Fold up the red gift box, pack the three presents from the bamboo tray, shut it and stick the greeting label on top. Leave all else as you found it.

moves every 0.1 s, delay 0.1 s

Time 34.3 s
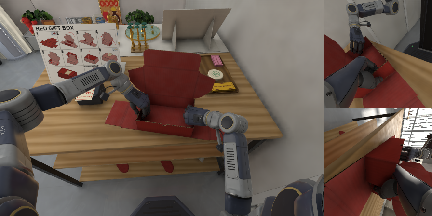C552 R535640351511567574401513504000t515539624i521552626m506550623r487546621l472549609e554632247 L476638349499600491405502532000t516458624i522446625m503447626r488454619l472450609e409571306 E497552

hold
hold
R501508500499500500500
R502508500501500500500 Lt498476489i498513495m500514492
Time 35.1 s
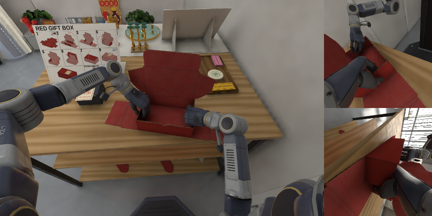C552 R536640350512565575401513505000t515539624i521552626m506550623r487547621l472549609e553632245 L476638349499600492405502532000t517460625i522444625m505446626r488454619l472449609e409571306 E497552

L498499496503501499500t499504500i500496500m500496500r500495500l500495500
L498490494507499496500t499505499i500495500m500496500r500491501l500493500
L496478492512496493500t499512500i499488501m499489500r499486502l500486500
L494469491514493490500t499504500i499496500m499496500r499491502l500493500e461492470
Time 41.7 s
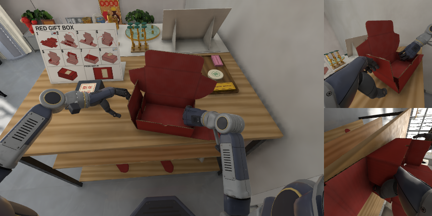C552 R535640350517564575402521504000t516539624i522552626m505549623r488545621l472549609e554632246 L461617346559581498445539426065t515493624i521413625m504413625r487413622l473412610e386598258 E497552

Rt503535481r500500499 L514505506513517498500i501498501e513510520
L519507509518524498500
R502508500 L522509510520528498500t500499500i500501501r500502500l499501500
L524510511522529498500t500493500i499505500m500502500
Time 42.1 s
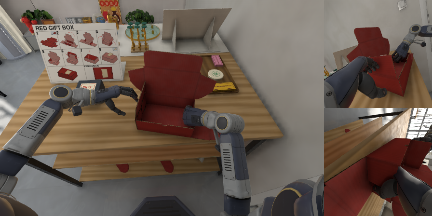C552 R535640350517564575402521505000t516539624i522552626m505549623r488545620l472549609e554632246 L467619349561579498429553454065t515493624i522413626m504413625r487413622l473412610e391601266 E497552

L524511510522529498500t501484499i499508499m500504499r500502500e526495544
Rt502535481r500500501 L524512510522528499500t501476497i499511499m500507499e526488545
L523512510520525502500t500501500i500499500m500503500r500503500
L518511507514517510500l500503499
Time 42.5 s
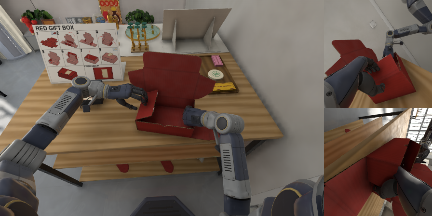C552 R535640350518564575402521505000t516539624i522552626m505549623r488546621l472549609e554632245 L477625354562579497422562511039t516475623i521424625m504419625r487415622l473417611e405598289 E497552

L512508503509509517500t499514502i501493501l499499498
R502508500500499500500 L508508500506503521500t499507500i501496500
L506507499504501521500t499500500i500499500r500503500
L504508499503500518500t500491499i500504500m500502500l500501500e496482508
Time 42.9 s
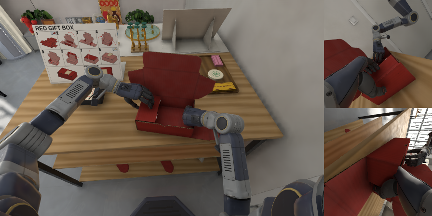C552 R535640350518564574402521505000t516539624i522552626m505549623r488546622l472549609e554632245 L480628354541591501411540523057t515489624i521417625m504418625r487417622l472416609e406593294 E497552

L503509499503500515500t501490499i500505500r500506500l500505500
L501510499502499512500i500505500
L500510500501499509500t500495500i500505500m500503500r500505500l500505500
L500512500501500508500t500496500i500505500l500503500
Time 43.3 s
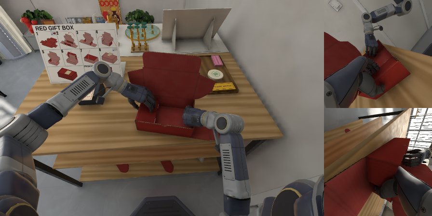C552 R535640350518564574402521505000t516539624i522552626m505549623r488546622l472549609e554632245 L480632354522598504405520524046t515481624i521420625m504420625r488423622l472421609e405587297 E497552

L500513500501500507500t500496500i500504500m500503500r500503500l500503500
L500513500501500507500t500496500i500504500m500503500r500503500l500503500
L500512499501500507500t500496500i500504500r500503500l500503500
L500510499502500507500t500496500i500505500m500503500r500503500l500503500
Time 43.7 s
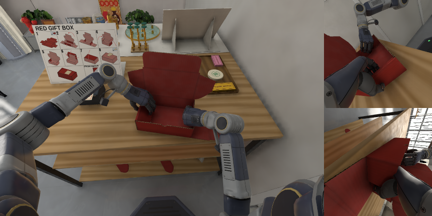C552 R535640350518564574402521505000t516539624i522552626m505549623r488546622l472549609e554632245 L479637354511599505403510524039t515477624i521423625m504424625r488427622l472425609e406586298 E497552

L499508500502500507500t500496500i500505500m500503500l500503500
L499506500501501505500t500494499i500506499m500503499r500503500l500503500
L498504500500502502500t500493499i500506499m500503500r500503500l500503500
L497503499500503499500t501492498i500506499m500504499r500503500l500503500
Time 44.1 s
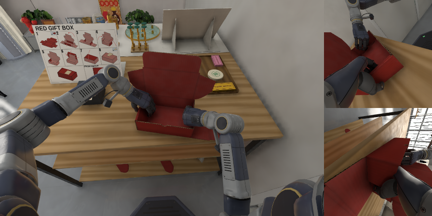C552 R535640350518564574402521505000t516539624i522552626m505549623r488546622l472549609e554632245 L478640354503600507403502526029t515472623i521428625m504427625r488431622l472429609e407585300 E497552

L497501499500503497500t501493498i500506499
L496501499499503497500t501492498i500507499m500503499r500502500l500502500
L495501499499503497500i500509499m500503500e499500499
L495501499500503497500t500492498i500510498
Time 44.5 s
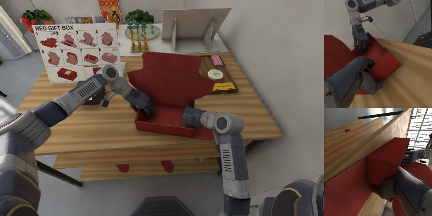C552 R535640350518564574402521505000t515539624i522552626m505549623r488546622l472549609e554632245 L477641354509599506405506530024t516468623i521428625m504430624r488433622l472431609e407586299 E497552

L495501499500503498500t500491498i500511498m500504500r500502500l500501500
L496501500500502499500t500491498i500513497m500505499
Lt500491497i500515497m500506498
Lt500490497r500504499
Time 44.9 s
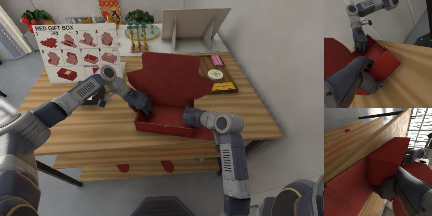C552 R535640350518564574402521505000t515539624i522552626m505549624r487546622l472549609e554632245 L476641354511599506406509533023t516467623i521428625m504430625r487434622l472432609e407586299 E497552

Lt500489496i500516496l501501500
Lt500488496m501506498
Lt500487496i499517496
Lt500486495m500507498
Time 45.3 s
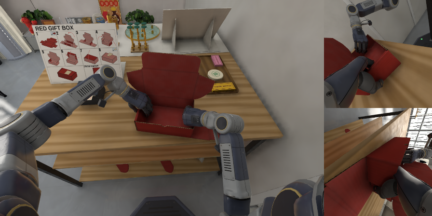C552 R535640350518564574402521505000t515539624i522552626m505549623r487546622l472549609e554632245 L476641354511599506406509533022t516467622i521428625m504431625r487435622l473433609e407586299 E497552

L497501500t500485495i500517496
Lt500484494i500518495m500507498
hold
Rt501535481i497474487m500492496r500498499 Lt501481493i500520495m501508498r501504499l500502500
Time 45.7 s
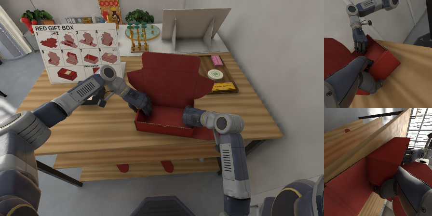C552 R535640350518564574402521505000t515539624i522552626m505549623r487546622l472549609e554632245 L476641354511599506406509533019t516465622i521430625m504433624r487436621l473433609e407586299 E497552

hold
Lt501480492i500519494m500508497r500504499
Lt501478491i499519494m500508497l500502500
L499501500500500500500t502477491i499519494m500507498
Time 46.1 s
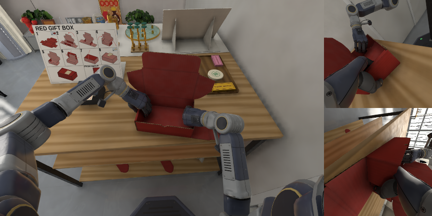C552 R535640350518565574402521505000t515539624i521552626m504549623r487546622l472549609e554632245 L476641354511599506406509533013t515463622i521434625m504436624r488439621l473435609e407586299 E497552

Lt502477490r500502499
Lt503477490i499517495m500505499r500502500l500502500
Lt502479490i499517494m500505499l500503500
Lt502478489i499518493m500506498
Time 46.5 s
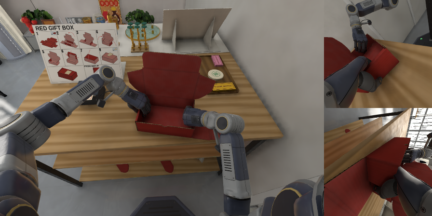C552 R535640350518564574402521505000t515539624i521552626m504549623r487546621l472549609e554632245 L475641354511599506406509533004t515459621i520439624m504441623r488442620l473438609e407586299 E497552

Lt503476489i500519493m500507498r500502500l500503500
Rm501491495r501500500
Lr500502500
Lt502476489i498517493r500502500l500501500
Rm499494497r500499499 L502500499t500484493i498513495m500504498r500501500
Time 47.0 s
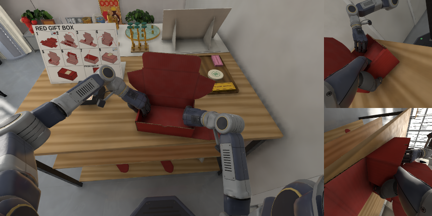C552 R535640350517564575402521505000t515539624i521552626m506549624r488546622l472549609e554632245 L475641354511599506406509533003t516459622i521439625m504442624r487443621l473441609e407586299 E497552

Lt499492497i499509497m500502499
L502499500502499499500t499497499i500506498m500501499
Rm500492496 L502498501505498497500t499500500i500504499m501500500r500499500
L501497502511496493500t499501500i500503499
Rm501491495 L501495504516494490500m500499500
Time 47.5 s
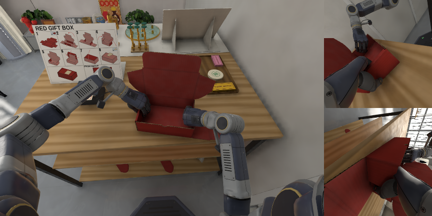C552 R535640350518565574402521505000t515539624i521552626m504549624r487546621l472549609e554632245 L475641354513599509406510532006t515461623i521440625m504441624r487443621l473441609e405587297 E497552

L500494505518492489500t499498500m500501500l500501500e483520469
L500494504519492489500t500495499i500503499e487523467
Rm500493497r501496498 L500495504519492489500t500494498m500501500l500501500e492527465
L500494505519492488500t500494498e499530465
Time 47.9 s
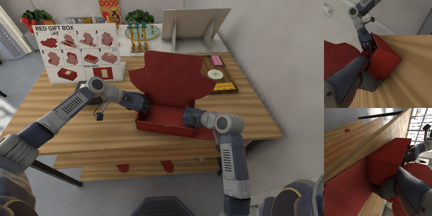C552 R535640350517564575402521505000t515539624i521552626m506549623r487546621l472549609e554632245 L476638357526590536405517525007t515463623i521441624m504441624r487441621l472440610e398596284 E497552

L500495505516493490500i500501500l501504499e503526470
L499496505513494492500t498493498
Rm499494497r501499500 L498498504508496495500i500499501l500505499
L498501503t497491497m500500501l498505499
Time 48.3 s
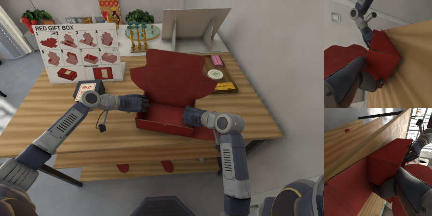C552 R535640350517564575402521505000t515539624i521552626m506549624r488544620l472549609e554632246 L477636359533575558406525521008t517465624i521442624m504441624r487439622l475435610e399607271 E497552

L498505502l497505499
Rm500492495r500498499 L499509502l496506499
L499510502m500501499l496507499
L500511501502499499500t498492498i499504499
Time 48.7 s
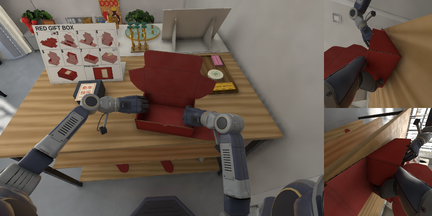C552 R535640350518565574402521505000t515539624i521552626m504549623r488545621l472549609e554632246 L477639360533574558406526521008t516464623i521441625m504440625r487439622l474435610e401609270 E497552

Rm502490494 L500511501t501490497m500502499r500503499l499506499
L500514502m500501500
Ll499506499
Rt501535481m503488493 L500513502l498505499
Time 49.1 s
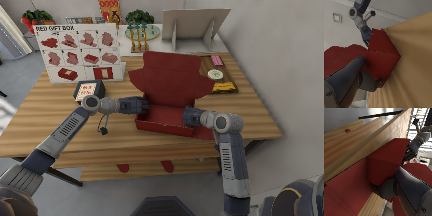C552 R535641351518565574403522505000t515539624i521552626m502548623r488545621l472549609e554632247 L476639360534574558406527521007t515464623i520443624m504441625r487439622l474435610e401609271 E497552

L500513502
Lr501503499
Rm501491495
Rm501492496 Ll499505499
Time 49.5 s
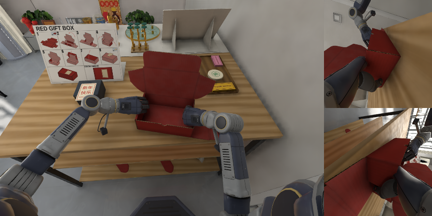C552 R535640351518565574403522505000t514539624i521552626m504549623r488545621l472549609e554632247 L476639360534574558406527520006t514463623i520443625m504440625r487438622l474435610e401609271 E497552

Lt502489497i500503499m500502499
Rm501491495 L500512501t503479492i500508497m500505498r500504498
Rt500530485i498478490m499494497r500499499 L501511501t505468484i500515493m500508496r500506498
R502507500t499513496i499491497m500497499r500499500 L501510501t505467483m500509496
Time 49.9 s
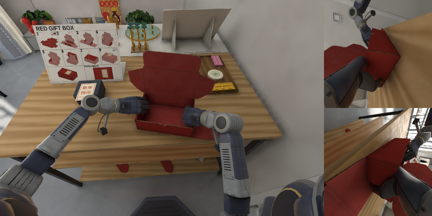C552 R535640351518565574403522505000t514539624i521552626m503549624r488545621l472549609e554632247 L476639360533574558406527520005t514462623i521444624m504441625r487438622l474434610e401609271 E497552

R502505500t500499500i500501500m502500500r500501500 L502508500i499515493
R501504500t500498500i499502500m501502500r500502500l500502500
R501502500t500498499i500507501m501504500r500504500l500504500 Lr501506498
R502500500t500498499i500508501m501505500r500505500l500505500
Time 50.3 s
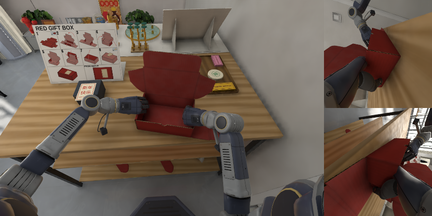C552 R535640350518565574403522505001t515535624i520552626m505550624r488546621l472550609e554632246 L476639360533574558406526520004t514462623i521444624m503441625r487438622l474434610e401609270 E497552

R502498500t500492500i500515500m500512501r500513501l499516501
R501492498499500503500t500485500i500518499m499513501r500517501l500518500
R501484495495501508500t500494500i501505498m498505501r500508500l500506500
R503476491490503513500t500494500i501505499m499507501r500509500l501507499 L502508499
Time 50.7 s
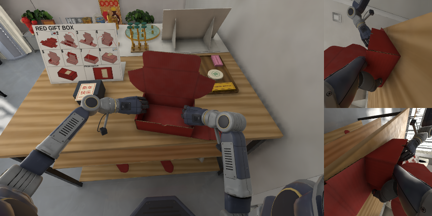C552 R535636349515568572401516505027t515524624i520567626m505563625r488562622l472567610e555632248 L476639360533574558406526520004t514462623i521444624m503441625r487438622l474434610e401609270 E497552

R504470488485505518500t500500501r500506500
R506470486482507520500t500491500i500511499m500514500r500513500l501512500
R508473485481509519500t500487500i500515500m500515500r500517500l500514500e518495523
R510477485480510518500t500490500m500513500l501511500
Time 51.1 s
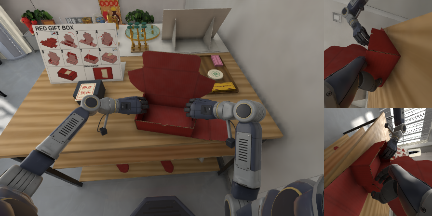C552 R537626343501584555401494512037t515520624i521572625m504571625r488571622l472573609e559631256 L476639359533574558406526520004t514462623i521444624m503441625r487438622l474434610e401609270 E497552

R513481486480512518500t500501500i500501500m500501500r500502500l500502500
R520487487481516519500t500497500i500504500m500505500r500505500l500506500
R526493488483520520500t500494500i500506500m500507500r500507500l500508500
R530496488483523520500
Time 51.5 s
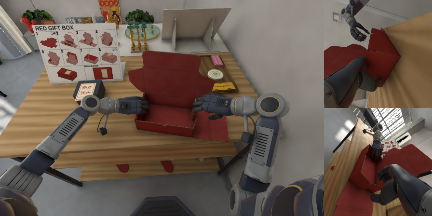C552 R545619336482594529414471542056t515512624i521582626m504582625r487583622l472586610e564630260 L476639359533574558406526520004t514462623i521444624m503441625r487438622l474434610e400609270 E497552

R532498488483524519500
R533499489483524518500
R532500488483523519500
R532500488483523519500
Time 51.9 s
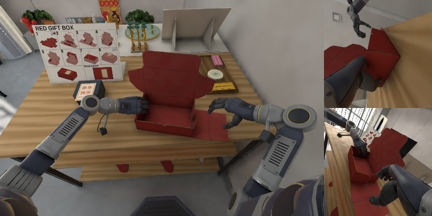C552 R556618331465592516441465572064t515508624i521586626m504586625r487587622l472589609e563630258 L476639359533574558406526520004t514462623i521444624m503441625r487438622l474434610e400609270 E497552

R532500488483523519500
R529502489483525516500
R525505490482526513500
R520508492481527510500 L502507499503500499500
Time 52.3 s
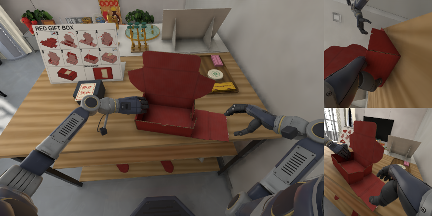C552 R569618325446583510481476595064t515507624i521586626m504586625r487588622l473589609e562631256 L476639359533574558406526520004t514462623i521444624m503441625r487438622l474434610e400609270 E497552

R516511493481527507500 L501506500503500498500
R514513494481527505500 L501505500502500496500
R512514495481527504500 L501504499502500495500
R506518497483523503500 L502503499502500495500e505506494
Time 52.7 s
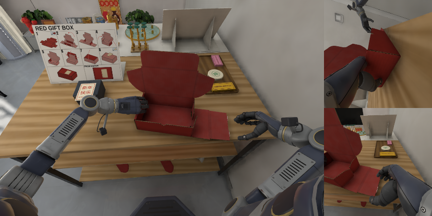C552 R576624322441580510528508596064t515507624i521586626m504586625r487588622l473589609e558631252 L476639359536573558407530520004t514462623i521444624m503441625r487438622l474435610e401610269 E497552

R501524499486518502500 L502501499502500495500
R497524500490513501500 L501501499502500495500
R496520501493509501500 L501500499502500496500
R497512500496505500500 L501500499501500497500
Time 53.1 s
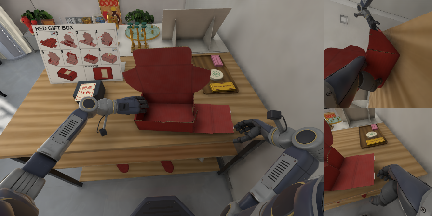C552 R576634322440580510547525585064t515507624i521586626m504586625r487588622l473589609e553632248 L476639359540571558409535521004t515461623i521443624m503442625r487440622l474437610e402612268 E497552

R499505499499502500500
Li499517492r500503499
hold
R499500500
R494502501
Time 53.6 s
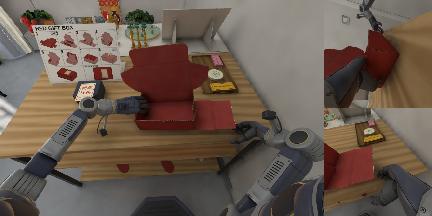C552 R575635322441580510548525584064t515507624i521586626m504586625r487588622l473589609e552632247 L476639359541571558409536521004t515461623i522443624m503442624r487440621l474438609e403612267 E497552

R487505501 L500500498501500500500
R481503502 L500500498502500502500
R477499503501499500500 L501501499502500505500
R480490502502497500500 L502501499504501512500
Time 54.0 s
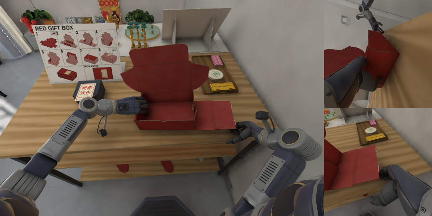C552 R569636323441580510548525584064t515507624i521586626m504586625r487588622l473589609e549632243 L476639359539571558408534521004t515461623i523443624m503442624r487440621l474438609e402611268 E497552

R485478501504494499500 L503502499506503521500t503468483m501508496l501502500e485479516
R483470502510487498500 L503504498507503526500
R479466504515479496500 L503505498508503528500t501470484i497519491l499502500
R478470506519475495500 L503506498509503526500
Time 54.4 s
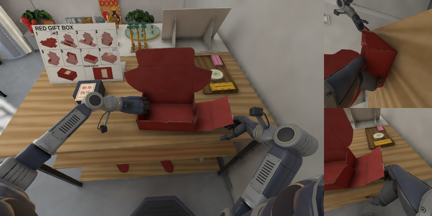C552 R561626325441580510536515592064t515507624i521587626m504586625r487588622l473589609e552632246 L476639359519577561403504525003t517459623i523441625m504442624r487442621l475440609e396599278 E497552

R478477507521473495500 L502508498509503524500i498521491r500503499e499475523
R478486508523472495500 L502507499507502517500m500506498l499502499e501484516
R479493510524473496500 L500506499504501508500e501494506
R481498509521476496500 L498507499502500504500t497468482i496518492m500502499
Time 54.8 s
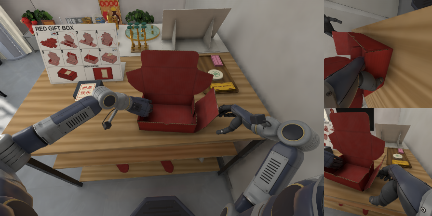C552 R553618328443582512501486599064t515507624i521586626m504587625r487588622l473589609e553632248 L477639360501574567407476528003t519461623i524441625m504445623r487445620l473441609e396592285 E497552

R483499507518480496500i501502500
R489499504512488498500i501502499 Li495520491m501500499
hold
R499500500
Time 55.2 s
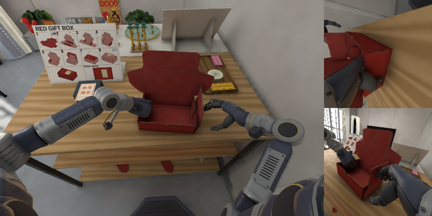C552 R546617331443581517472462588064t515507624i521586625m504587625r487588622l473589609e553632248 L477640359499573568408473527003t517461623i519441624m504445623r487445620l472443608e396591285 E497552

R500500500500500500500 Lt500469484m500504499
R500500500500499500500
R497502505504493499500i500502501
R494505512510484498500
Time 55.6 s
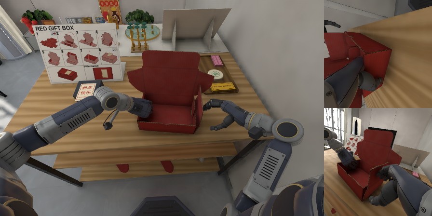C552 R546617332443580517470461587065t515507624i521586625m504587625r487588622l473589609e554632249 L477640359498574567408473527003t515461623i516441624m504444623r487445620l472443608e396591286 E497552

R492506519515477498500
R490507522517473498500 Lt499469483i504521491m501503499
R488508522519472497500e526493530
R487509522520472497500t500502500i500499500m500498500r500498500l500499500
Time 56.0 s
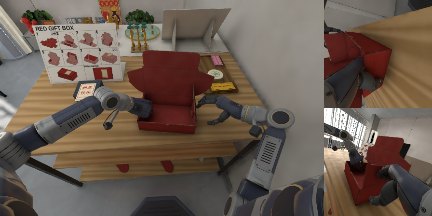C552 R543620339441579514445447565065t515507624i521587626m504587625r487588622l473589609e560631257 L477640359498574567408473527003t515461623i516441624m504444623r487445620l472443608e396591286 E497552

R486511520520472497500t501505500i500499500r500497500l500498500
R483512518520473496500t501514500i500494500m500496500r500495500l500496500
R484511514517478493500t502525497i499488499m500493499 Lt498469483i504522490
R487510510512484489500t502533493i499483498m500489498l500498500
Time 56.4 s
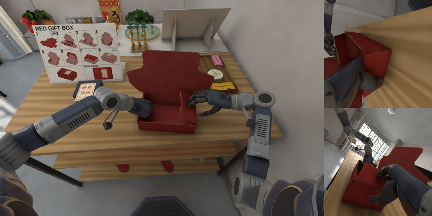C552 R536624348438578512424437518057t515512625i521583626m504584625r488585622l473586609e570625272 L477640359498574567408473527003t515461623i516441624m504444624r487445620l472443608e396591286 E497552

R491508505505491483500t499492500i500501500m500499500
R491506501500496479500t498488501i500503500m500500501r500497500l500497500
R491507500499499480500t497484501 Lt497468483m500501500
R495509500499501482500t498496500m500498500l500499500
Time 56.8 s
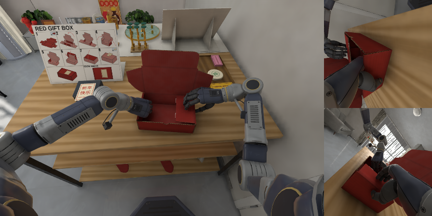C552 R533628350459591510409459499049t515516624i521580625m504579625r488581622l473583609e573621280 L476640359497574567408472527003t514461623i516442624m504444623r487445620l472443608e396591286 E497552

R498509499499501485500t500509499i500496500m500498500r500494500l500494500
R500509499499501488500r500494500 L501503499502501500500
R501510499499500491500
R501511499499500492500t501505500i500496500m500498500r500497500l500497500
